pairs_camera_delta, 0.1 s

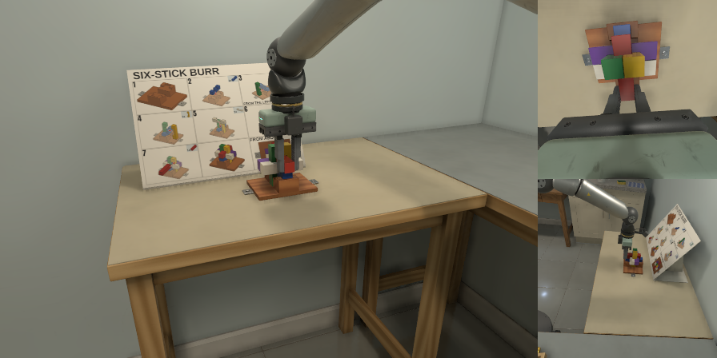R 41 -31 793, 3 93 37, 95 -14 28, 22. Camera 335, -3 -93 -37

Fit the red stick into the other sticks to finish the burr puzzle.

position x=-1 y=-2 z=+5 rotation rx=+0.1 ry=+0.0 rz=+0.0 grip=-10
